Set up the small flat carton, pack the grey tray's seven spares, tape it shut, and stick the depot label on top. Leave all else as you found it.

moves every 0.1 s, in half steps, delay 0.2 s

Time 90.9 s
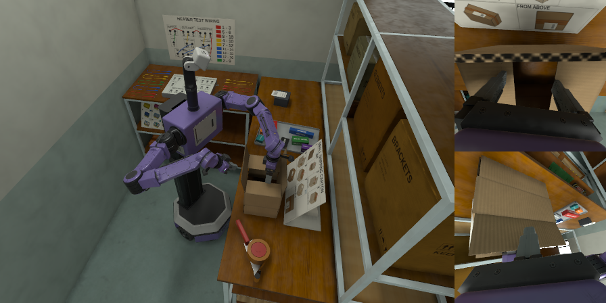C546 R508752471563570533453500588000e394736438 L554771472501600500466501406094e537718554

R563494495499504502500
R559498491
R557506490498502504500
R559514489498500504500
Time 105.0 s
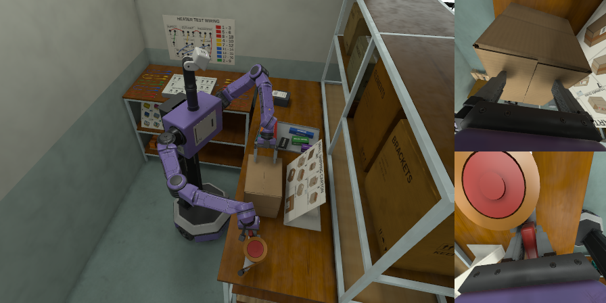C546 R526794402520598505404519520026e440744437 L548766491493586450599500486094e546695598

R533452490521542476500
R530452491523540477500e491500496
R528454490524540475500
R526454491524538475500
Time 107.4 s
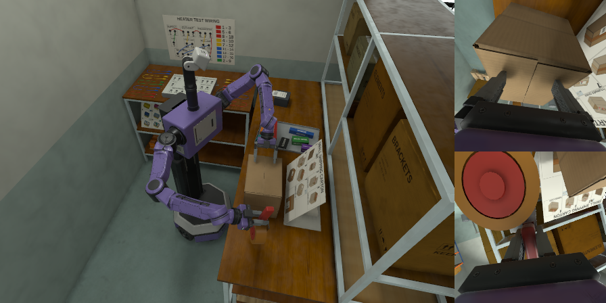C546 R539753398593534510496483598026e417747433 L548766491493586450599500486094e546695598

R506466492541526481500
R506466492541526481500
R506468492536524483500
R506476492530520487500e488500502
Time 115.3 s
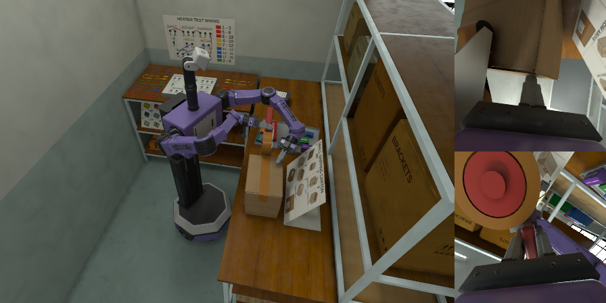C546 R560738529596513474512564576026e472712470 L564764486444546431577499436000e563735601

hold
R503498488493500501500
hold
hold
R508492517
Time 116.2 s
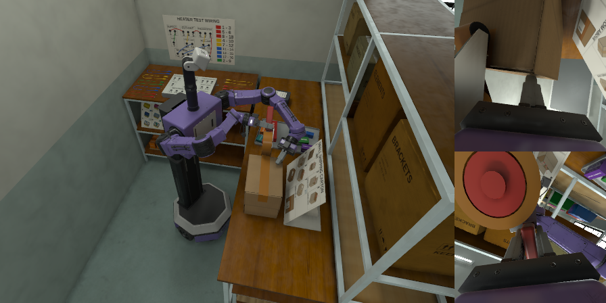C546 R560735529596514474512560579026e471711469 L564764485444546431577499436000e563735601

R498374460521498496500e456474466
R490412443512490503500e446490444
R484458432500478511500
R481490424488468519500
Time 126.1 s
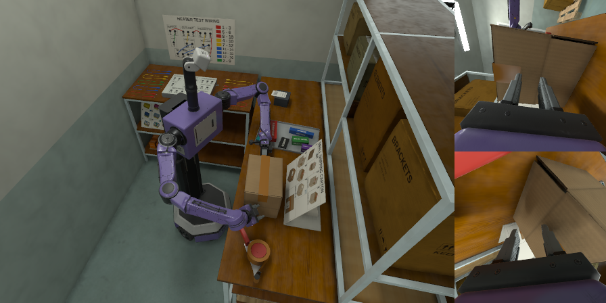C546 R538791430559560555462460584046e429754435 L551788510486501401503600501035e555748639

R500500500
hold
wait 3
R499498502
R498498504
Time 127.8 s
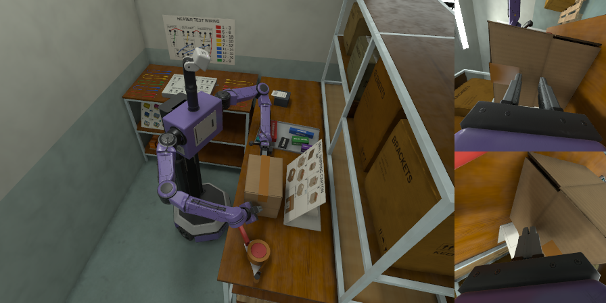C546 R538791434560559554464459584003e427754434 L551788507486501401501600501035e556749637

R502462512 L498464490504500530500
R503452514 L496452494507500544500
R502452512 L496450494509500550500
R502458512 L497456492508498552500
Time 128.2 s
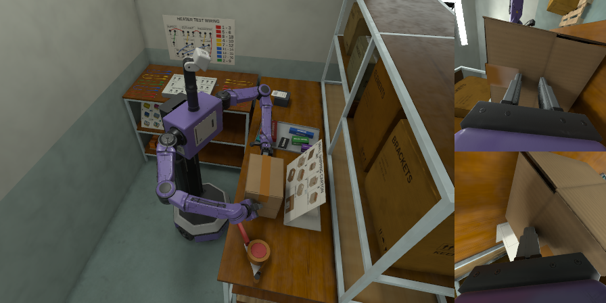C546 R539788436561559553466459585000e426753434 L551786503485500401492600502035e558749633

R502464510 L499462493508498552500
R503472512 L499470493507498553500
R503480512 L496478494507498553500
L496486494507498553500
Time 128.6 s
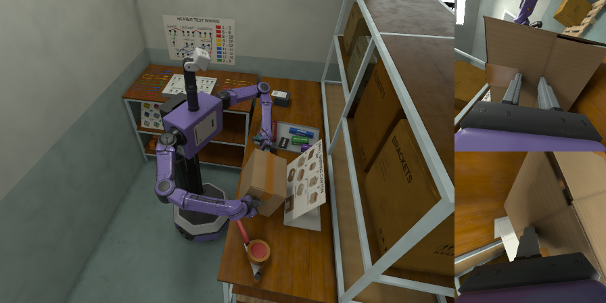C546 R538782436561560553466459585000e426750434 L551780503485501401465594506035e558746634

L496492494507498553500
R503500512 L497498492507498553500
R502504512501494498500 L497502492507498553500
Re506514502 L495502491507498553500
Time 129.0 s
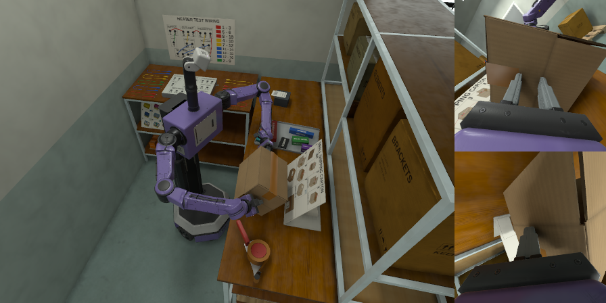C546 R539780436561560553466459585000e426749434 L550778503486501401441580509035e557744635

L494500493507498553500e502504496
R502504512 L496498494507498553500
R502506512 L496500494507498553500
R502506512 L497502492507496555500
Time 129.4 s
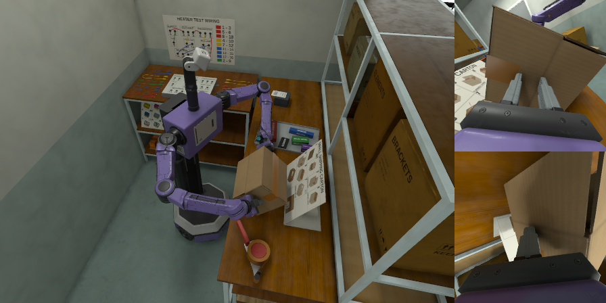C546 R538780436560560553465460585000e426750434 L550778503486501401421560512035e558744634

R502508512 L497506492507496555500
R502508512503494499500 L497506492507496555500
R502510512 L496506494507496553500
R503510512 L496506494507496553500
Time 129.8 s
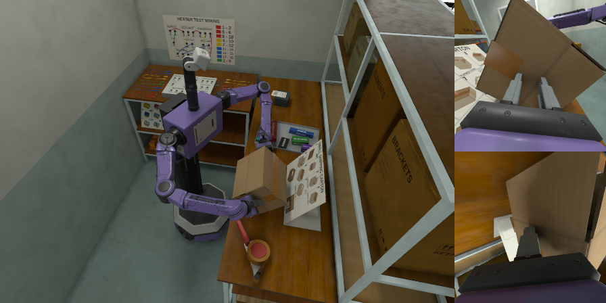C546 R538781435560559553465460585000e426750434 L549779503486501401407535513035e558745634

R502510512 L496506494507496553500
R502510512 L499506493506496553500
R502510512501494498500 L499506493506496553500
R502510512 L499508493507496553500
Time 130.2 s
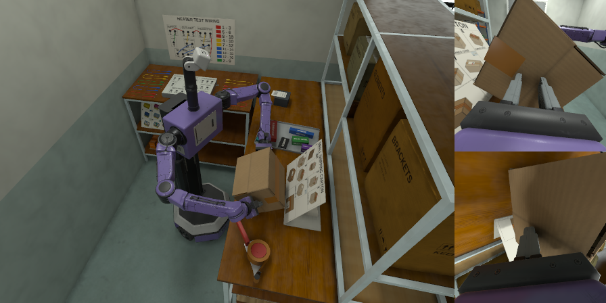C546 R538782435560559554464459584000e426751434 L548781503487501401401507513035e558745634

R502510512 L496508494507496553500
R502510512 L496508494507496555500
R502510512 L496508494507496555500
R502510512500494500500 L497508492507496553500
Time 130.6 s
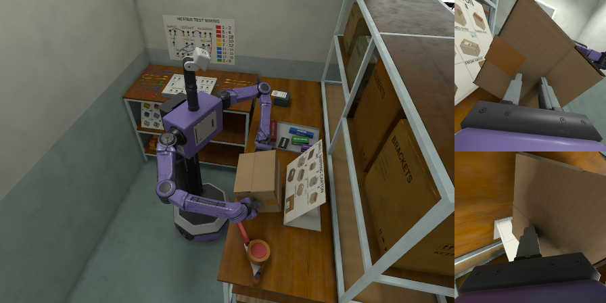C546 R538784435560559555464459584000e426752434 L548782503488501401403479512035e558746633

R502510512 L497508492507498553500
R502512512 L497510492506498553500
R502512512 L497510492506498553500
R502512512 L497510492506496553500
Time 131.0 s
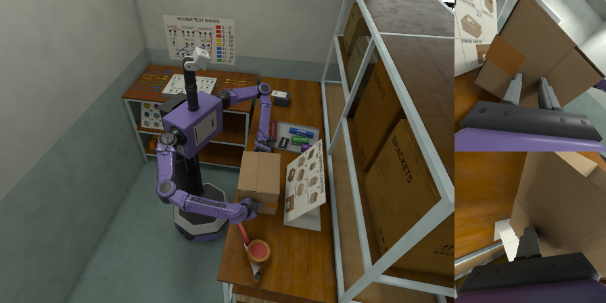C546 R538785435559559555463459584000e427752434 L547783503488501401413452510035e558746633

R502512512 L497510492507496553500
R501512513 L497510492507496553500
R501512513503494499500 L497510492507498553500
R503514514 L499514493507498553500
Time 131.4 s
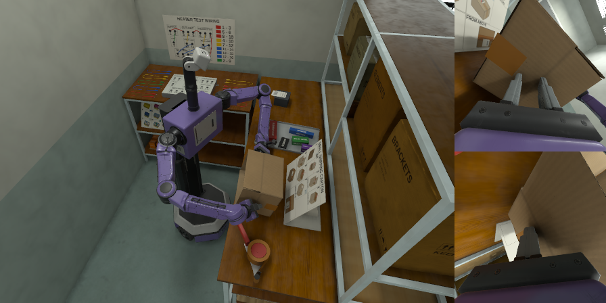C546 R538787435559560555463460584000e427753434 L547785502489500401430429508035e559747632

R503516514 L499518493507498555500
R503522512 L499524493507498555500
R503528512 L499528493507498555500
R503538512501496498500 L499536493507498553500
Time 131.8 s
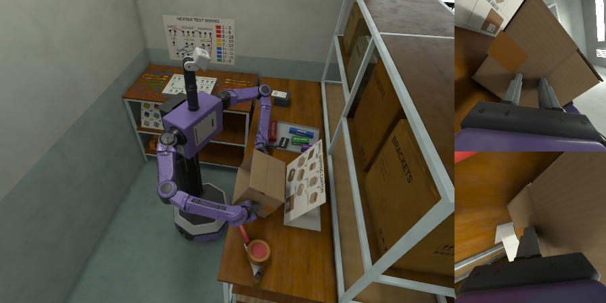C546 R538790435558559556462459583000e427753434 L546788503489500401452412505035e559748631

R502552512 L500544491507498553500
R504570511 L502556490509498554500
R509578510 L509564489508498552500
R513564510 L510548487507498538500
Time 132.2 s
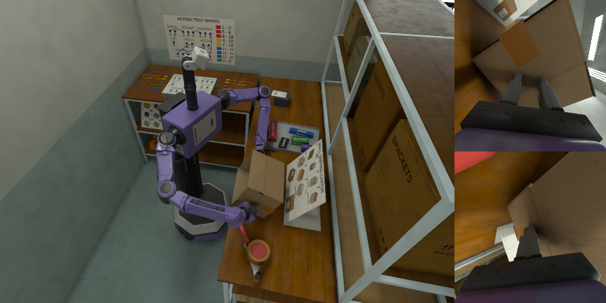C546 R536792435559558556461460583000e427755435 L545792503489499401479402504036e559750629

L506524492503498523500
L496504494
hold
hold
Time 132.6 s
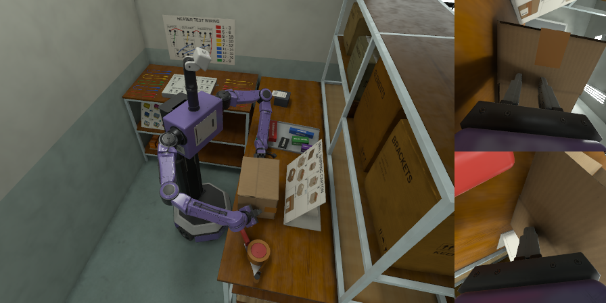C546 R538799435559558556461459583000e428757435 L546799503490500401498400500035e560753627

hold
R498512495 L505492504502498501540
R495508481 L509484519502500501540
R496496468493492497500 L521478522502504501540
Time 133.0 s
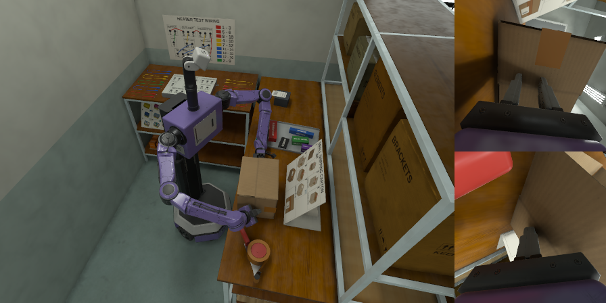C546 R538800435559558556461459583000e428757435 L546799503490500401499400500035e560753627

R498478460485490489500 L531478524499510493519
R500476470479488482500 L528484516495510456500
R499486482477488482500e491508500 L518492508487508414500
R500496491485492485500e489508500 L507498503483504379500
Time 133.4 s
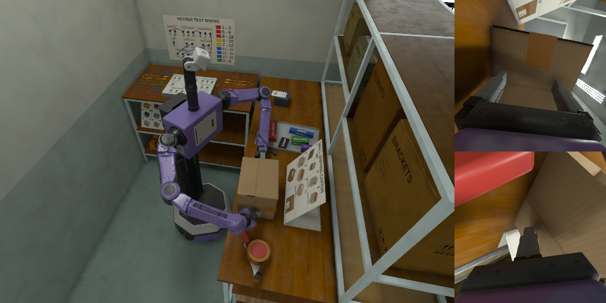C546 R537799430558559556457463583000e430757435 L549796506487501401498400500094e559750630

R500500496491496492500e491508500 L502500501479502362500
L500500500479500358500
L499500502477500357500
L500500500477502357500
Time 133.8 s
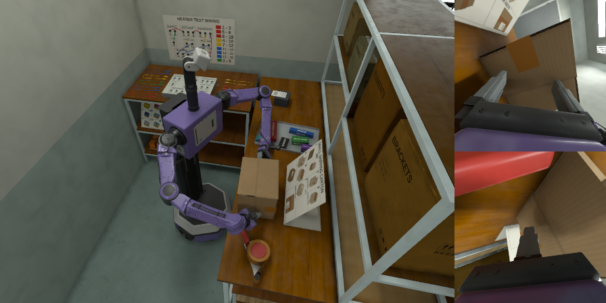C546 R537798429560559554451474583000e429758435 L551796506485501401441420508094e559750631

L500500500478502355500
L500500500478500355500
L500500500478500355500
R499500502 L499500502478500355500
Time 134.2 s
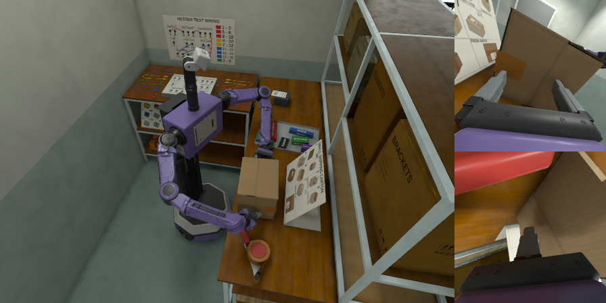C546 R537798429560559554451474583000e429758435 L551796506485500401402485515094e558751632

L500500500478502355500
L500498500478502355500
R500500500 L500500500478502355500
L500500500478500355500
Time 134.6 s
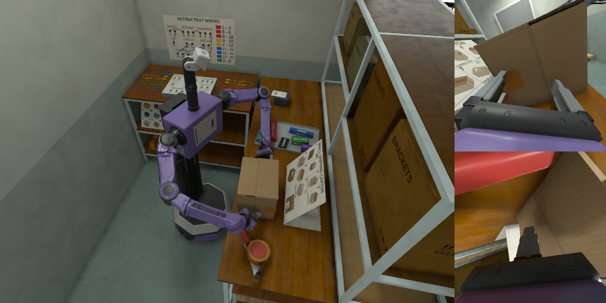C546 R537798429560559554451474583000e429758435 L551796507485500401420559512094e557753634

L500500500479500362500
L500500500485500400500
L500500500491500441500
hold
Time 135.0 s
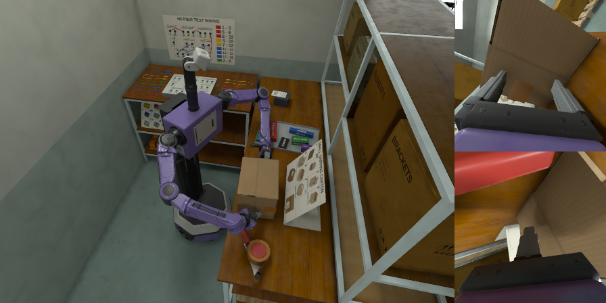C546 R537798429560559554451474583000e429758435 L551796506485500401483599503094e556755635

L500500500
hold
hold
R504500517 L497494486500502500500
R507500529 L497490472499504502500
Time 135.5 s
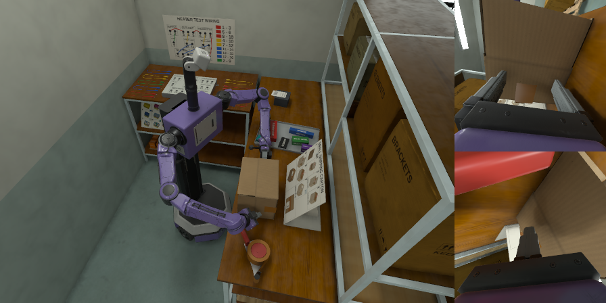C546 R537798429560559554451474583000e429758435 L551796506485500401501600500094e556756635

R507500538 L495488465
R507498534 L495492467
R505492524 L499488478501500503500
R503482514 L497482488502500505500
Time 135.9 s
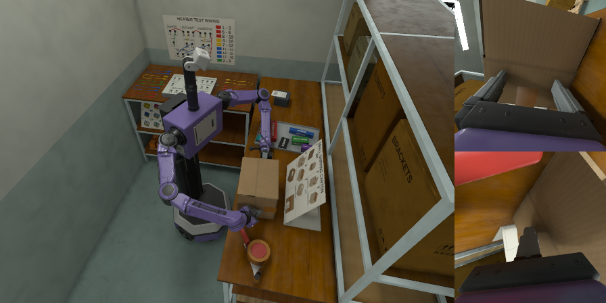C546 R538798433560559554451474583000e428758435 L550795503484500401500600500094e557756632

R503470512501498498500 L497472492504500515500
R503462512 L496466494508500527500
R504460511501496498500 L496466494510500537500
R503462512 L494468493511500544500
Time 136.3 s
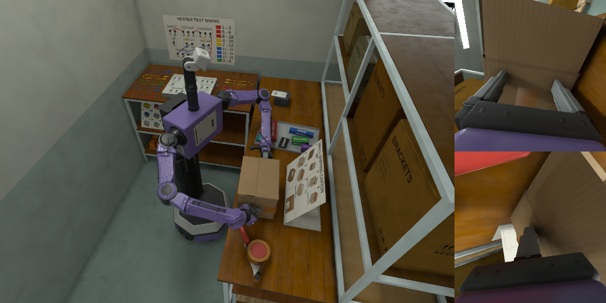C546 R538796434561559553452475584000e427757435 L550792501484499401496600499094e558756631

R503468512 L493474495511500546500
R503472512 L493478495512500549500
R503478512503496499500 L493482495512500549500
R504480511503494499500 L492486494512500549500
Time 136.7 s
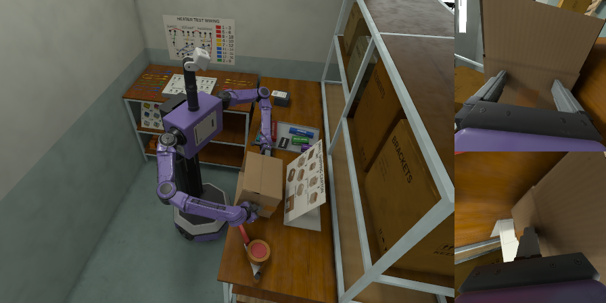C546 R538791434560560553452475584000e426754435 L550787502485498401473596503094e558754633

R504484511 L491490496512500549500
R504488511501494498500 L489492495512500549500
R503492512 L489496495512500549500
L488500497510500548500
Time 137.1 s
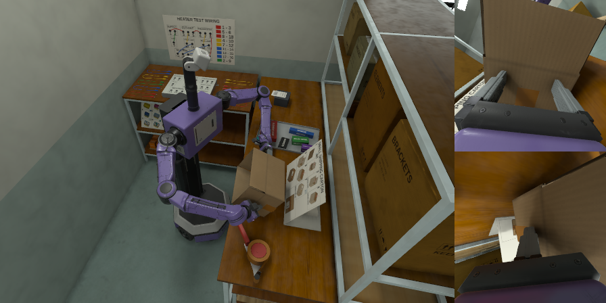C546 R538788434560560554451474583000e427753434 L550784502486499401449586506094e557752634

R503498512501496498500 L488504497510500548500
R503502512501494498500 L488506497510500548500
R503506512 L489510495510500548500
R503510512 L489512495509502550500
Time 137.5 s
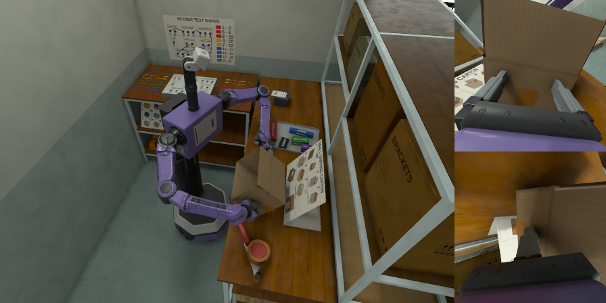C546 R538788434559560554450475583000e427753434 L549784502488499401429570508094e557752634

R503514512 L489516495509502550500
R503516512503496499500 L489518495507502549500
R503522512 L489524495507502549500
R504528511501494498500 L489530495507502549500
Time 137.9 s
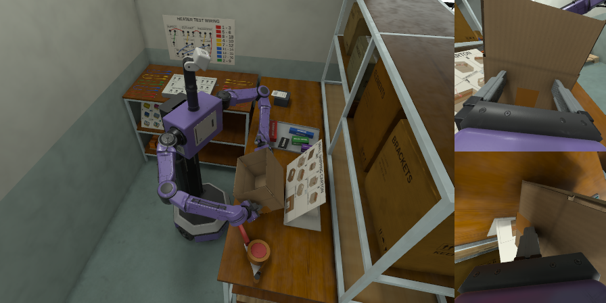C546 R538789435559560555449475582000e427754435 L548786502489499401413549509094e557753634

R504536511e508524506 L489536495507502549500
R504542511 L489542495507502549500
R503548512 L490548493507502549500
R502550512 L492550494506504546500
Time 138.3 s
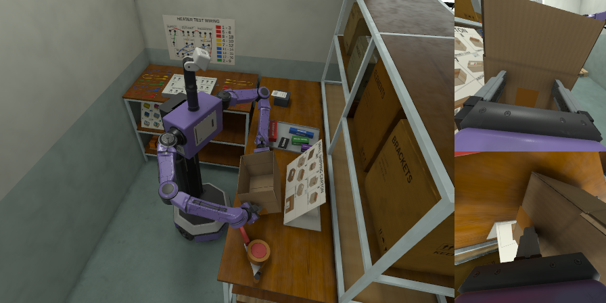C546 R538794435558559556447475581000e428755435 L547790503490500400404525510094e557754633

R502538510 L492538494505504535500
hold
hold
hold
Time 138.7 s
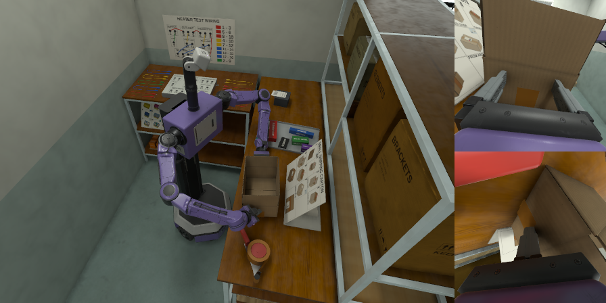C546 R538800435558559556447475581000e429759436 L547797503490500400400502510094e558756631

hold
hold
L496492505500504500472
L497486518501506498500
R501502507 L499476543503510497500
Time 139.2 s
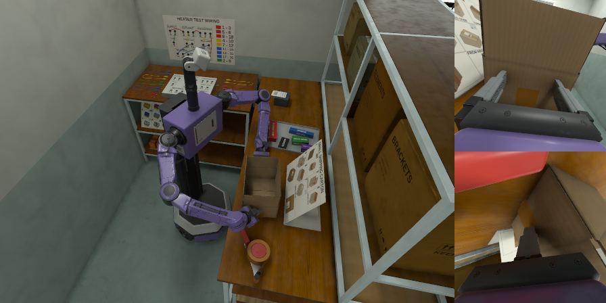C546 R538801435558559556447475581000e429759436 L547798503491500400400500509094e558757631

R500500504 L499470563508518492500
R499500497 L504472580514526489500
R498496495 L507476588520534485500
R499496493 L510484592524538480500
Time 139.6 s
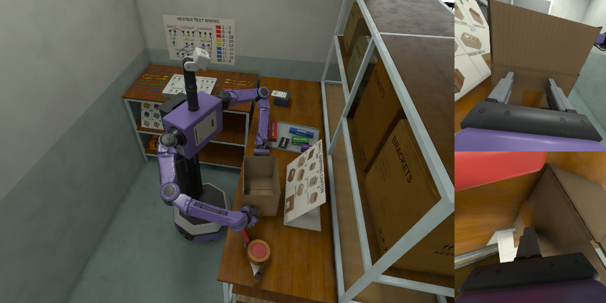C546 R538801436558559557447475581000e429759436 L547795508487502401401501513066e556753635

R497496492 L515492596527538477500
R497498492 L521498603531534474500
R496498494 L527502608532532472500
R496498494 L533504615534526471500
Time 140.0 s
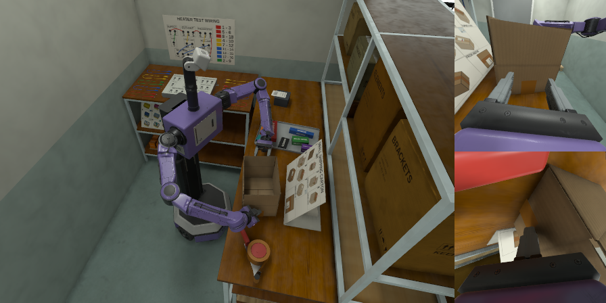C546 R538801435558559557446475581000e429759436 L548792521470514406405508531066e552742645

R496498494 L537506616537522470500e425566578
R498498495 L543510617541514470500e420584568
R498498495 L548512617543506471500
R499498493 L554512617547498472500
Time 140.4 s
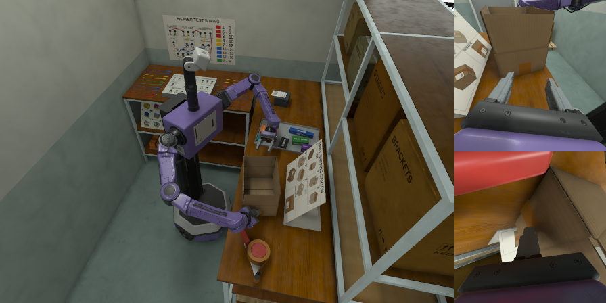C546 R538801434558559557446475581000e429759436 L553791538460534415413515546066e542744657

R497498492 L555510613546492474500
R497496492 L553506608547486477500
L551506603548482479500
R498498495 L549504598547480483500
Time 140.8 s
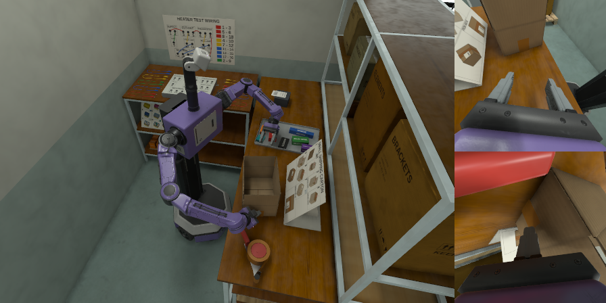C546 R537801433558559557446475581000e429759436 L560793556466557426416517552066e530755665

R498498495 L546504594546478485500
R497498492 L542502590545476487500
R497498492 L539500587546474489500
R496498494 L536500583545474491500
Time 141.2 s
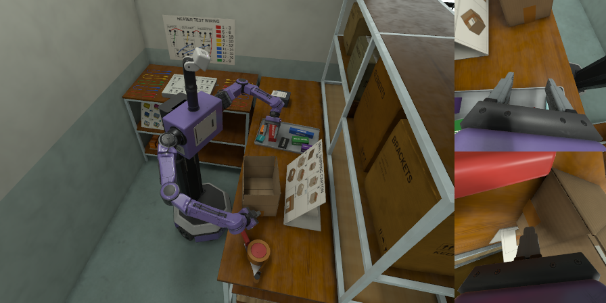C546 R537800432558559557446475581000e429759436 L568793571479576439413513547066e524757668

R496498494 L537500581547474492500
R498498495 L535500581546472494500
R499498493 L531500579545472496500
R498498495 L529498578545472498500
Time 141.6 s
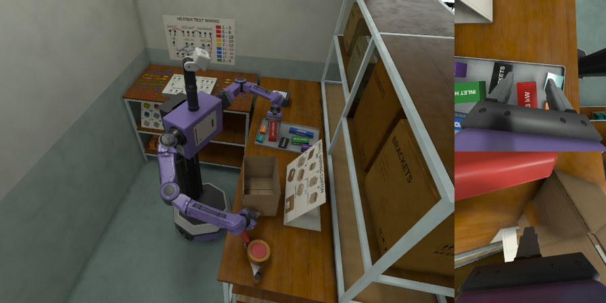C546 R536800431558559557446475581000e429758436 L573793584491590456407508537066e522756669

R498498495 L527496573542474499500
L521496562538478499500
R498500495 L515498546529484499500
L510500528
